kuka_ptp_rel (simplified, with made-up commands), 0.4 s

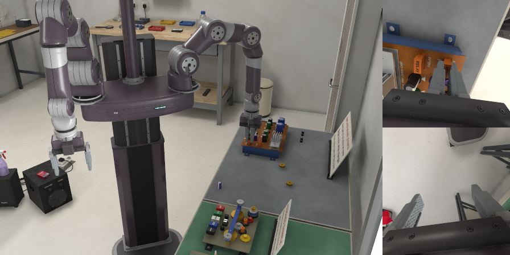R joints 16 18 27 125 0 11 -16, 320 -260 245, 0 0 -100, 0 100 0, 94. L joints 98 49 43 87 9 2 38, 19 508 62, 1 0 -100, -57 -82 0, 12. Torso joints 916. Base. Camera 1402 -136 938, -85 22 -47, 26 97 -1

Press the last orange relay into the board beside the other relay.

R: PTP_REL {A1 -0.22, A2 -0.16, A3 -0.04, A4 0.12, A5 -0.24, A6 0.05, A7 0.46}
L: PTP_REL {A1 -0.15, A2 3.61, A3 -3.27, A4 0.72, A5 -0.75, A6 -1.15, A7 0.89}
L: GRIP(0.0)
